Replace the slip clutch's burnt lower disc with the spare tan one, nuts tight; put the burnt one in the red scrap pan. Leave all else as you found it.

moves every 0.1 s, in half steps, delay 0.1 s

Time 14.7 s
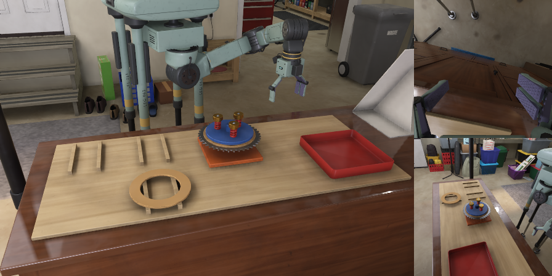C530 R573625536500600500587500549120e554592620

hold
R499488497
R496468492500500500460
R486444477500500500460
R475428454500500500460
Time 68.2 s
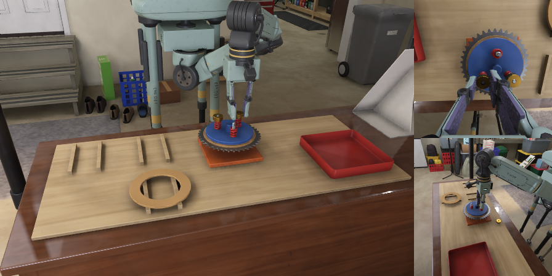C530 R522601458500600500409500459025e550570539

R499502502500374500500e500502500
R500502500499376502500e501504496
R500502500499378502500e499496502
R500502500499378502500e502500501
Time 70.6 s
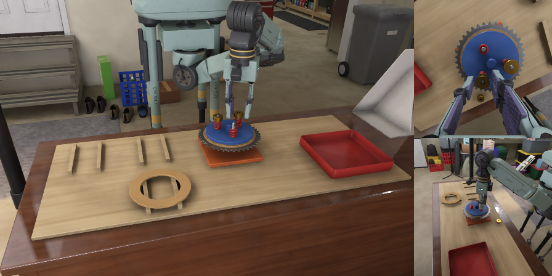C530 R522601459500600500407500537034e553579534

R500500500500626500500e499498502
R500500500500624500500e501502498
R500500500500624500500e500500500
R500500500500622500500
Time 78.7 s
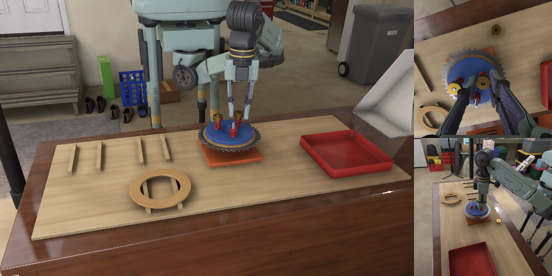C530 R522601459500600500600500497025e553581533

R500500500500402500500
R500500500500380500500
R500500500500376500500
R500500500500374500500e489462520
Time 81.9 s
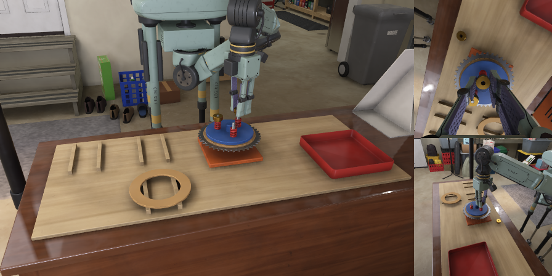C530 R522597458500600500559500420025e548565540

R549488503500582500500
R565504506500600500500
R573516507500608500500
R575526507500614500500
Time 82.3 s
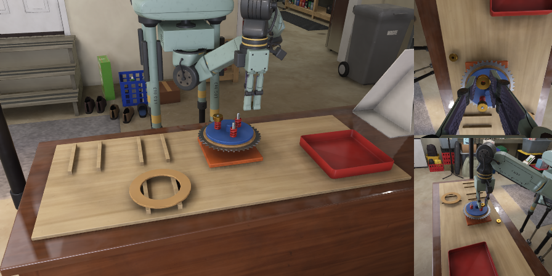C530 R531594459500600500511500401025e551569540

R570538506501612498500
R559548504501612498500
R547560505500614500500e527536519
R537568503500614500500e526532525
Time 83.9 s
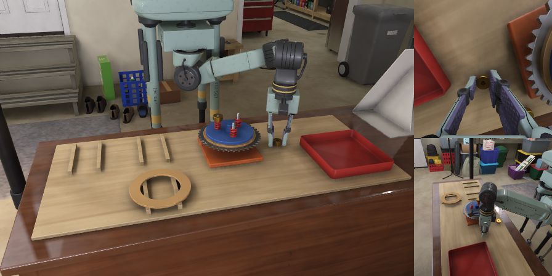C530 R552625461500600500402500518025e563587548

hold
hold
hold
hold
R500480500
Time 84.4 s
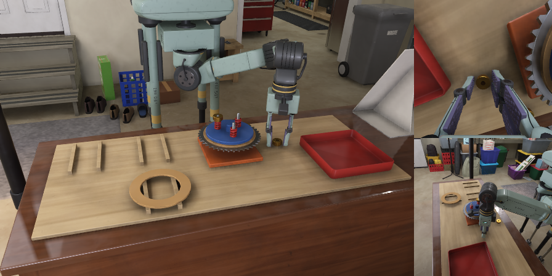C530 R552625461500600500402500518034e563587548

R500458500500506500500
R497444501500536500500
R494440500500568500500
R488436498500594500500
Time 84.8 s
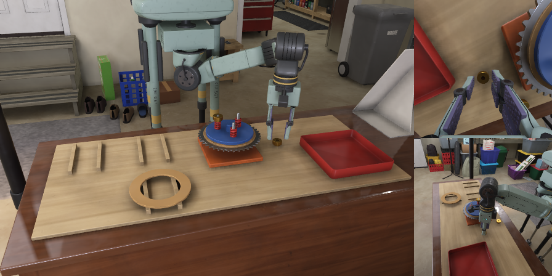C530 R552618462500600500404500528034e562584547

R478430497500606500500
R466432495500612500500
R452440493500614500500e474478471
R440454491501614498500e473472474
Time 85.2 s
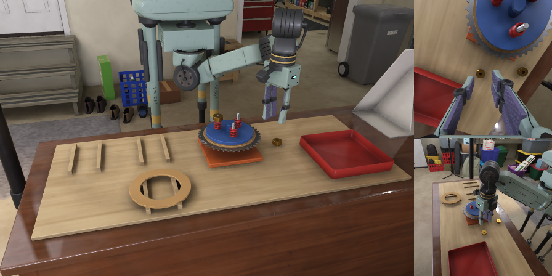C530 R547603461499600500447500585034e558581542

R434466491501610498500e473470479
R425478491500612500500e474478477
R426488489500610500500e476488476
R424496488500612500500e478496470
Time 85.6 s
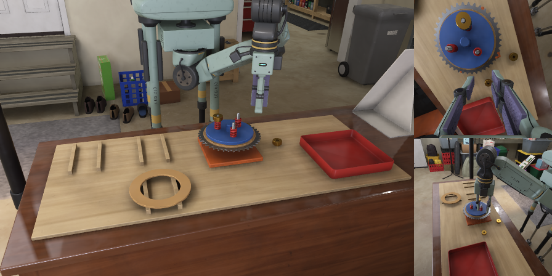C530 R534595459500600500526500597034e553575537

R421498489500612500500e479498468
R423500490500610500500e479502468
R425502491500610500500e478504465
R437510492500594500500e484510472
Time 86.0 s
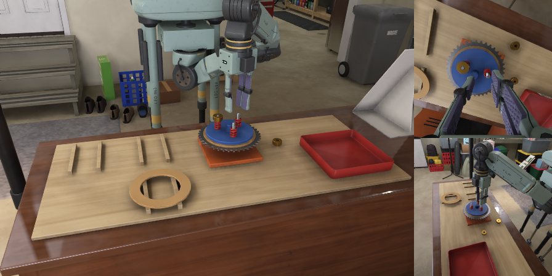C530 R518595456501600500588500548034e548575531

R456518494500572500500e492516479
R478526497501542503500e502518488
R492530498
R500524500
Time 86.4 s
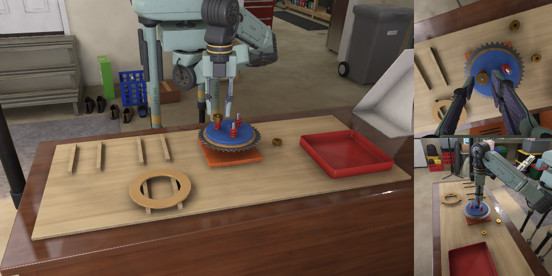C530 R508599455500600500600500495034e547578526

R500516500500500500482
R500508500
hold
hold
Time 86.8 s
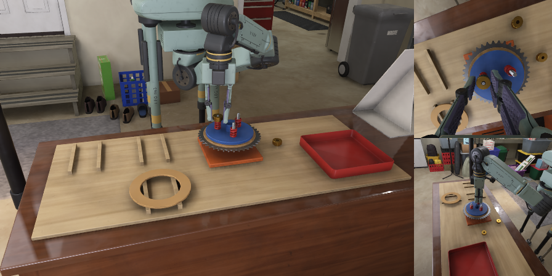C530 R508602455500600500600500495026e547579526

hold
hold
hold
hold
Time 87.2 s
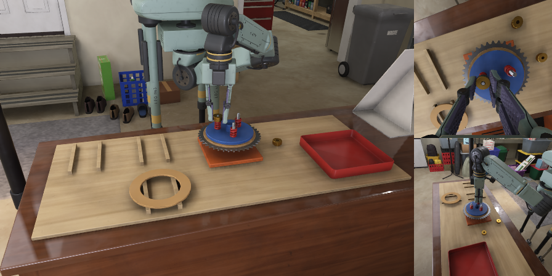C530 R508602455500600500600500495025e547579526

hold
hold
R500500500500450500500
R500500500500400500500
R500500500500378500500
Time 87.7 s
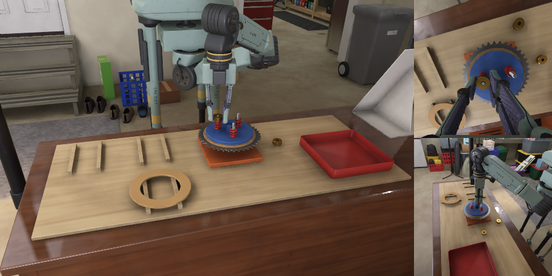C530 R508602455500600500600500508025e547579527

R500500500500378500500
R500500500500378500500
R500500500500374500500
R500500500500374500500e494482511
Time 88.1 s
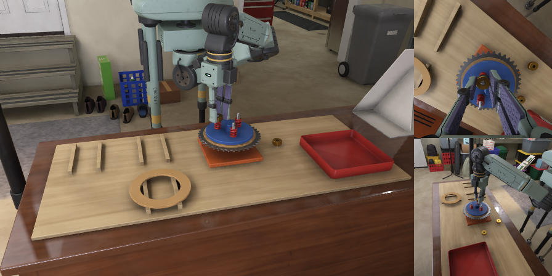C530 R508602455500600500547500588025e546571531

R500500500500378500500e500498500
R500500500500378500500e500500500
R500500500500378500500e501504498
R500500500500374500500e498500499
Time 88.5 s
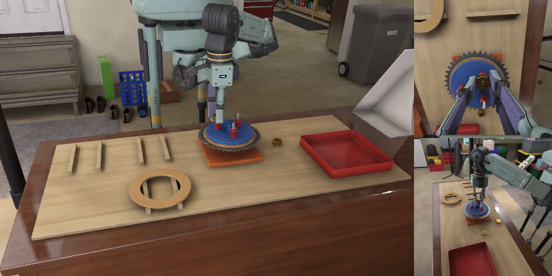C530 R508602455500600500471500596025e546570532

R500500500500378500500e501502498
R500500500500374500500e499494502
R500500500500376500500e500500500
R500500500500378500500e501502498
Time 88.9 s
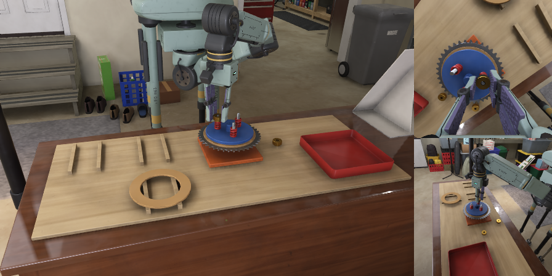C530 R508602455500600500407500536025e546570532

R500498500500378500500e500500500
R500498500500378500500e501502498
R500498500500378500500e499498502
R498498499500378500500e499500502
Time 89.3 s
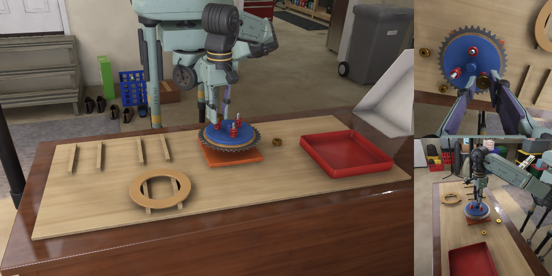C530 R508602455500600500414500450025e546570531

R498498499500374500500e497494503
R500498500500376500500e500502500
R500498500500378500500e500500500
R500498500500376500500e500502500
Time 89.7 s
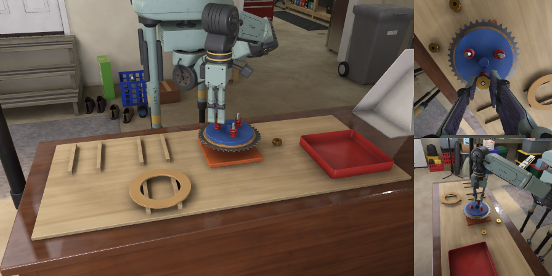C530 R508602455500600500486500401025e545570532

R500498500500382500510
R500498500500428500509
R500500500500470500500
hold
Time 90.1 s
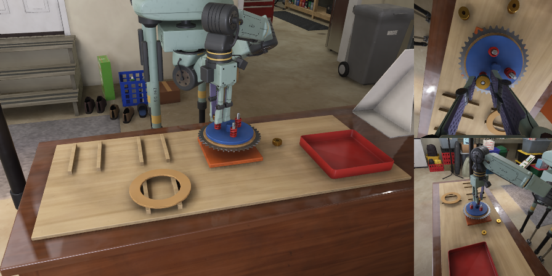C530 R508601455500600500558500418032e545568532

R500502500500510500500
R500500500500552500500
R500500500500596500500
R500500500500618500500e513538479
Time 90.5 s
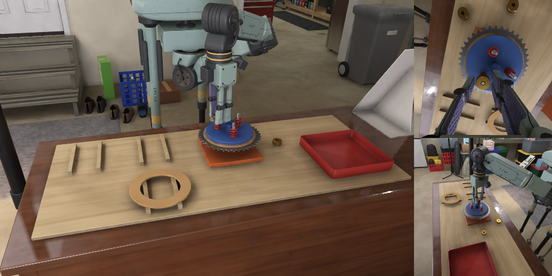C530 R508602455500600500539500408034e546571531

R500500500500624500500
R500500500500622500500
R500502500500624500500
R500500500500622500500e502516492
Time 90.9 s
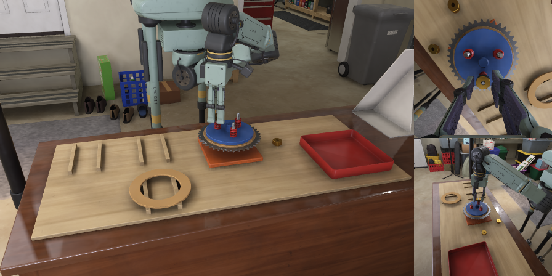C530 R508601455500600500462500408034e547577528

R500500500500624500500e500508494
R500500500500626500500e499502497
R500500500500624500500e500500500
R500500500500624500500e499496502
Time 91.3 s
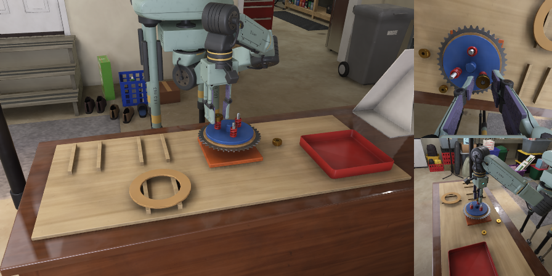C530 R508602455500600500404500472034e547579526

R500500500500624500500e499496502
R500500500500624500500
R500500500500624500500e499500502
R500500500500624500500
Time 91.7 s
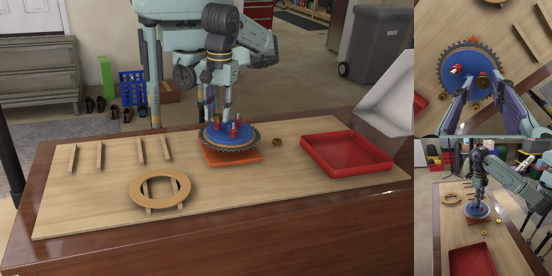C530 R508602455500600501418500557034e547579526

R500500500500624500500e501494504
R501500498499624502500
R500500500500624500500e501494504
R500500500500624500500e499500502
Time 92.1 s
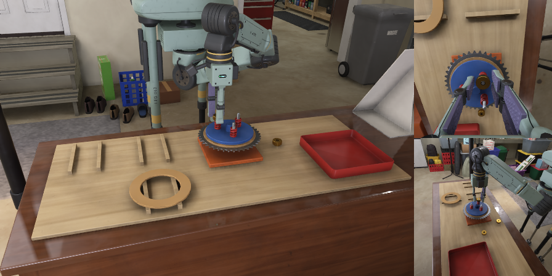C530 R508602455500600500505500600034e547579526

R500500500500624500500e499496504
R500500500500626500500e500502500
R500500500500626500500e501502498
R500500500500624500500e500500500
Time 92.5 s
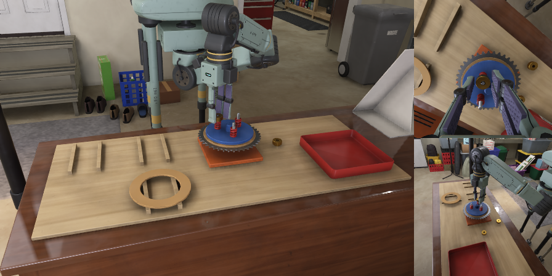C530 R508602455500600500574500567034e547579526

R500500500500614500482
R500500500500574500500
R500500500500530500500
R500500500
